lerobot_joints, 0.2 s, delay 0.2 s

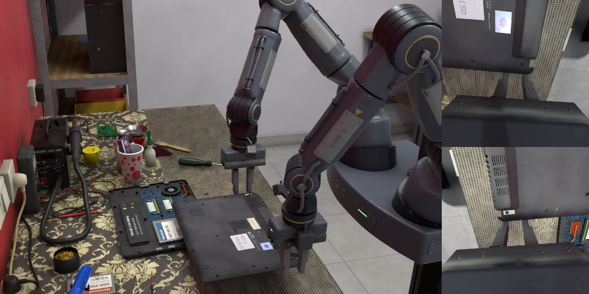R joints 5 38 8 117 -45 34 -49, 406 -175 64, 1 4 -100, 100 0 1, 26. L joints -8 38 -9 117 -28 28 -64, 405 180 64, 1 -4 -100, -100 0 -1, 26. Torso joints 499. Base. Camera 797 1016 747, -24 -88 -41, -96 26 1
{"right_j1.pos": 4.7, "right_j2.pos": 38.4, "right_j3.pos": 8.4, "right_j4.pos": 116.6, "right_j5.pos": -44.8, "right_j6.pos": 33.8, "right_j7.pos": -48.9, "right_grip.pos": 24, "left_j1.pos": -8.4, "left_j2.pos": 38.1, "left_j3.pos": -8.7, "left_j4.pos": 116.7, "left_j5.pos": -27.6, "left_j6.pos": 28.1, "left_j7.pos": -63.6, "left_grip.pos": 24, "t1.pos": 499.0, "forward.pos": 0.0, "left.pos": 0.0, "turn_left.pos": 0.0}

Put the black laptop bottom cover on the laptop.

{"right_j1.pos": 4.9, "right_j2.pos": 38.5, "right_j3.pos": 9.0, "right_j4.pos": 116.7, "right_j5.pos": -44.4, "right_j6.pos": 33.3, "right_j7.pos": -49.3, "right_grip.pos": 24, "left_j1.pos": -8.1, "left_j2.pos": 38.1, "left_j3.pos": -8.0, "left_j4.pos": 116.8, "left_j5.pos": -27.0, "left_j6.pos": 27.8, "left_j7.pos": -63.8, "left_grip.pos": 24, "t1.pos": 499.0, "forward.pos": 4.9, "left.pos": -7.6, "turn_left.pos": 0.1}
